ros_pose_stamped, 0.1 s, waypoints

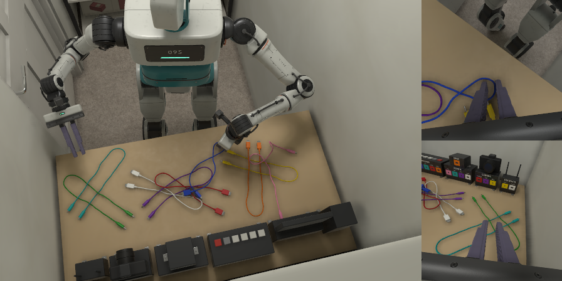R 418 -364 948, 82 29 -50, 34 -94 0, 18. L 353 176 835, -13 -18 -97, -81 58 0, 18. Base. Camera 906 24 2255, -37 7 -93, 5 100 5
right_pose: {position: {x: 0.4182, y: -0.3636, z: 0.9477}, orientation: {x: -0.853, y: -0.148, z: -0.494, w: 0.086}}
right_gripper: {position: 0.0178}
left_pose: {position: {x: 0.3532, y: 0.1755, z: 0.8349}, orientation: {x: 0.455, y: -0.883, z: 0.052, w: 0.100}}
left_gripper: {position: 0.0178}
base: {forward: 0.0000, left: 0.0000, turn_left: 0.000}

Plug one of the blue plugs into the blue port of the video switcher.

right_pose: {position: {x: 0.4178, y: -0.3640, z: 0.9485}, orientation: {x: -0.854, y: -0.147, z: -0.492, w: 0.085}}
left_pose: {position: {x: 0.3540, y: 0.1774, z: 0.8460}, orientation: {x: 0.455, y: -0.883, z: 0.052, w: 0.100}}
base: {forward: 0.0000, left: 0.0000, turn_left: -0.001}
